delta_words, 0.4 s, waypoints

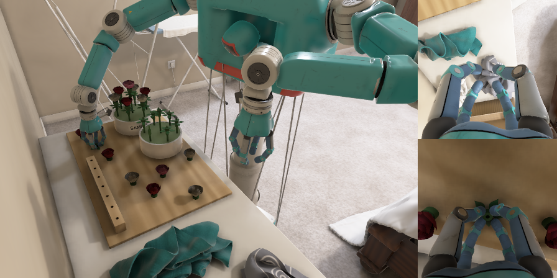R -429 697 927, 0 100 0, 15 0 -99, 17, tips 0 -13 123, 14 0 123, 0 18 123, -13 0 123. L 109 412 521, 0 100 1, 47 -1 88, 26, tips 0 20 123, 20 0 123, 0 -20 123, -20 0 123. Base. Camera 723, 2 58 82, 100 -4 0

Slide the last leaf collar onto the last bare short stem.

R down 1 cw 1 close 17t500509495i486500493m500487494r513500493 L left 1 away 1 cw 1 open 1t500500500i500500500m500500500r500500500 B500500499
